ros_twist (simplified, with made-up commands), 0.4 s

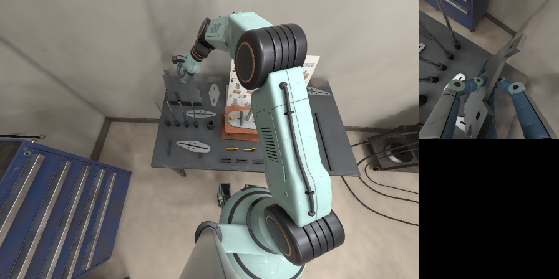R 559 384 961, -7 58 -81, 100 6 -5, 1, tips 0 -11 146, 3 5 145, -6 5 143. Base. Camera 29 213 1500, 37 2 -93, 5 -100 0

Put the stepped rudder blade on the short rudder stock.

twist: {linear: {x: 0.001, y: 0.000, z: 0.025}, angular: {x: 0.00, y: 0.00, z: 0.00}}
gripper: {position: 0.042}
thumb: {thumb_x: 0.000, thumb_y: 0.000, thumb_z: 0.000}
index: {index_x: 0.000, index_y: 0.000, index_z: 0.000}
middle: {middle_x: 0.000, middle_y: 0.000, middle_z: 0.000}
cmd_vel: {linear: {x: 0.000, y: 0.000}, angular: {z: 0.000}}
